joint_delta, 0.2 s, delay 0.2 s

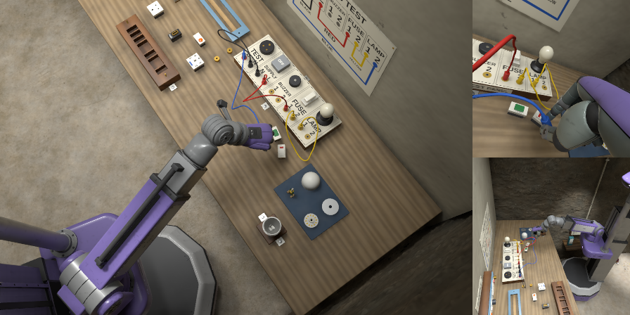R joints -25 108 68 -20 -76 42, 641 223 135, 4 9 -99, 96 -27 1, 0, tips 15 40 123, 16 62 122, 7 33 72, -8 29 66, -17 31 58. Torso joints 461. Base. Camera 478 -188 1391, 6 29 -96, 93 -37 -6

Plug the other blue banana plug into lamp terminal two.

R527493490496552661500t501509496i501495499m500500500r499500499l501500500 B500500500
